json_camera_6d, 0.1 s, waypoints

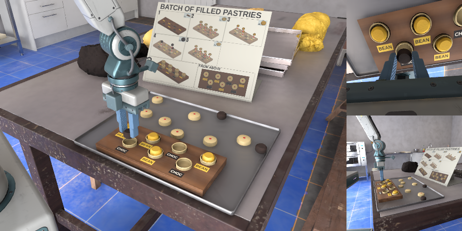R -111 35 738, 0 86 52, 78 32 -53, 28. Base. Camera 477, 0 -85 -52
{"arm": {"position": [-0.111, 0.035, 0.738], "rotation": [0.623, -0.407, 0.668, 0.782, 0.321, -0.534], "gripper": 0.028}, "base": [0.000, 0.000, 0.000]}

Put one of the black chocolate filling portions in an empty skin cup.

{"arm": {"position": [-0.111, 0.050, 0.746], "rotation": [0.622, -0.406, 0.669, 0.783, 0.322, -0.532], "gripper": 0.027}, "base": [0.000, 0.000, 0.000]}
